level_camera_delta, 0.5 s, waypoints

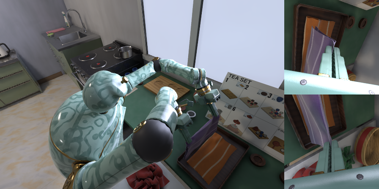R 132 563 348, 38 80 -47, 50 -60 -62, 3. L 295 564 482, 38 79 -48, 51 -61 -61, 3. Base. Camera 1519, -8 64 77, 99 12 0

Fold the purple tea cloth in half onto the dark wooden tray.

R528500476498500498502 L528498477498500499502
